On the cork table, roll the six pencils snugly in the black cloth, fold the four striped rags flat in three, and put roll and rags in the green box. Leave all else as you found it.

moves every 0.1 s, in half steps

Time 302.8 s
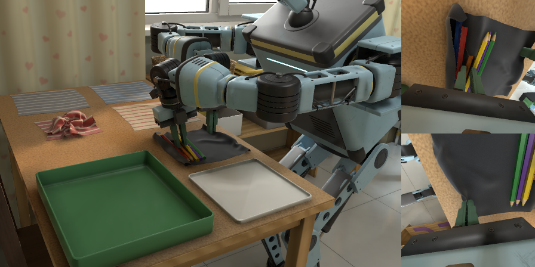C524 R516629538501600500414501448002e473568603 L493626508518598510587479545011e547572460

L499502502
L499502502
L500502500
L500502500
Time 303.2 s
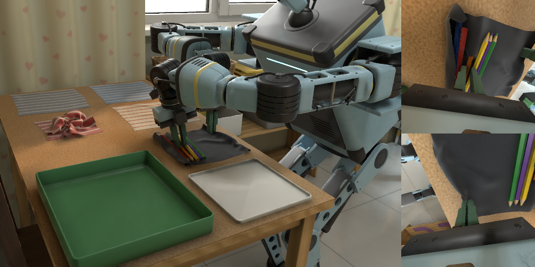C524 R516629538501600500414501448002e473568603 L493627508518598510587479545011e547572461

L500502500
L500504500
hold
hold
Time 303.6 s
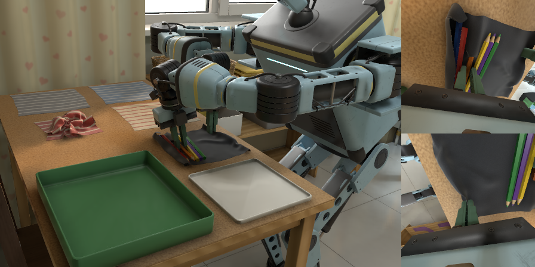C524 R516629538501600500414501448002e473568603 L493627508518598510587479545011e547572461

L500502500
hold
L500500500
hold
